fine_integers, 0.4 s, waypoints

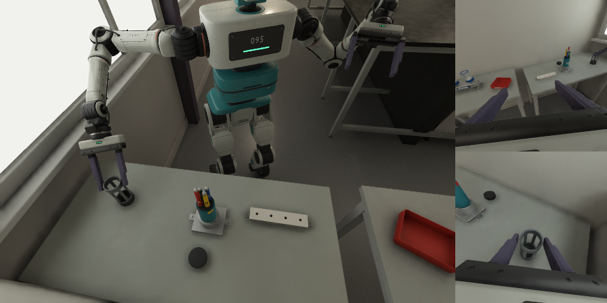R 378 -605 875, 70 -5 -71, -7 -100 0, 67. L 352 331 1113, 70 -57 -42, -62 -78 2, 128. Base. Camera 842 -303 1487, -61 15 -78, 29 96 -4
37789,-60479,87514,28763,-987,11874,6746,35240,33140,111286,22482,-7717,14169,12800,0,0,0

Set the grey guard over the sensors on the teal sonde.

37796,-60474,88219,28760,-985,11867,4866,35241,33141,111287,22482,-7718,14170,12800,3,-7,1
